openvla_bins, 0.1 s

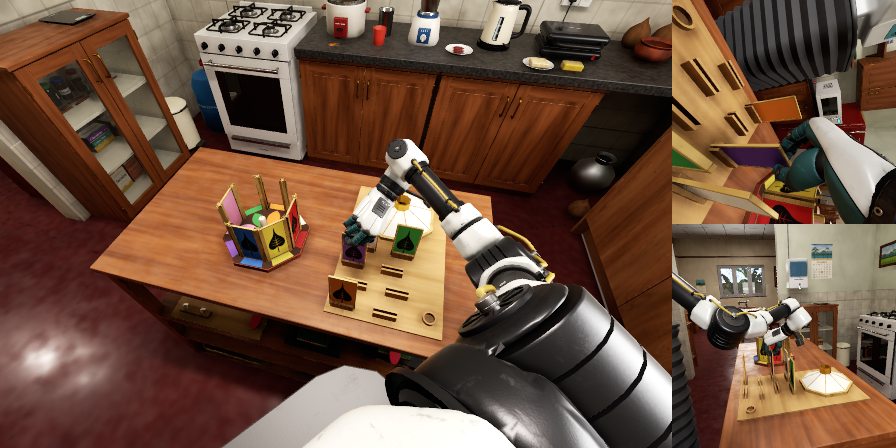R 42 34 758, -56 45 69, -26 70 -67, 7, tips 15 34 124, 24 56 125, 7 57 125, -10 41 66, -21 39 59. Base. Head -35 50. Camera 1542, 0 -64 -77

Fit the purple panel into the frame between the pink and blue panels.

128 128 128 128 128 128 0 128 128 128 128 127 128 128 127 128 128 128 128 128 128 128 128 128 128 128 128
